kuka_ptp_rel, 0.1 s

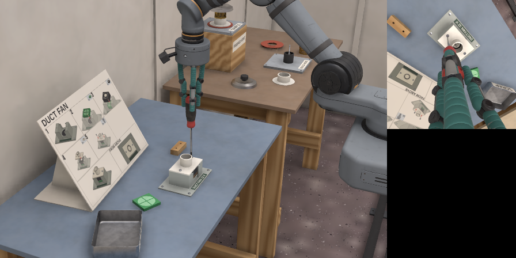R joints 6 2 40 81 -19 69 62, 643 -82 1066, 1 0 -100, -100 0 -1, 31. Torso joints 875. Base. Camera 2 1384 1792, 35 -82 -45, -91 -40 2

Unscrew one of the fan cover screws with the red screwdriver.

PTP_REL {A1 -1.63, A2 2.16, A3 0.38, A4 -0.89, A5 -0.33, A6 0.77, A7 11.53}
GRIP(0.1)
